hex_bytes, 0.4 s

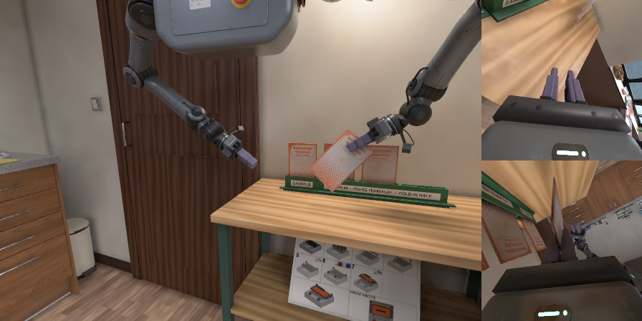R 366 156 893, -82 53 22, -42 -30 -86, 7. L 36 215 967, 75 56 -36, 4 -58 -82, 18. Base. Camera 1164, -1 21 98, 100 3 0

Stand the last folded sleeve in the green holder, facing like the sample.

9706DE420923B34724FFB7027947DC9698734BCCFE800800800
